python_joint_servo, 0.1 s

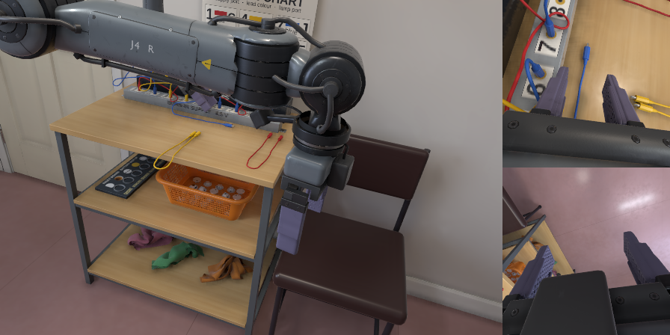R joints 19 -5 -16 71 2 -91 15, 524 -105 233, 0 0 -100, 0 -100 0, 94. L joints -48 32 -24 53 37 30 -119, -16 511 69, 70 12 -70, 18 -98 1, 46. Torso joints 696. Base. Camera 617 -513 564, -34 78 -52, 89 45 9
right.servo_j([0.328, -0.094, -0.275, 1.240, 0.032, -1.580, 0.258])
right.gripper.move(0.094)
left.servo_j([-0.836, 0.554, -0.414, 0.920, 0.639, 0.521, -2.085])
left.gripper.move(0.046)
torso.move(0.696)
base.move(0.000, 0.000, 0.000)

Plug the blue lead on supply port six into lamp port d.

left.servo_j([-0.828, 0.550, -0.413, 0.916, 0.640, 0.519, -2.085])
